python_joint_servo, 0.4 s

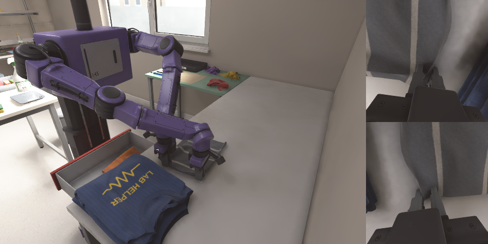R joints 66 -7 93 22 -80 -81 -127, 610 -34 795, 1 5 -100, -1 100 5, 18. L joints 95 -10 39 76 98 53 -124, 444 -31 794, 0 5 -100, -9 -99 -5, 18. Torso joints 825. Base. Camera 843 -617 1416, -41 76 -50, 88 48 0
right.servo_j([1.144, -0.122, 1.620, 0.390, -1.389, -1.411, -2.220])
right.gripper.move(0.018)
left.servo_j([1.651, -0.175, 0.689, 1.330, 1.704, 0.918, -2.167])
left.gripper.move(0.018)
torso.move(0.825)
base.move(0.000, 0.000, 0.000)

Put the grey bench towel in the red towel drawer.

right.servo_j([1.147, -0.215, 1.627, 0.240, -1.378, -1.405, -2.284])
right.gripper.move(0.008)
left.servo_j([1.651, -0.152, 0.685, 1.342, 1.704, 0.913, -2.180])
left.gripper.move(0.007)
